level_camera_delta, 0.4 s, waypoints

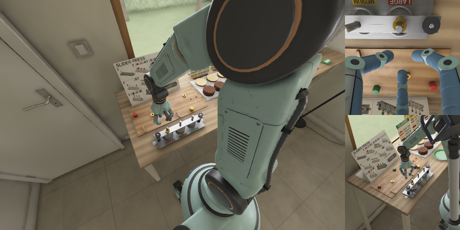R -56 525 345, 1 100 -2, -100 1 3, 33, tips 0 -24 146, 21 12 147, -22 12 147. Base. Head -30 55. Camera 670, 0 82 58, 100 0 0

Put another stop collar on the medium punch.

R425539605502500501499t500500500i499499500m500500500 B500500500
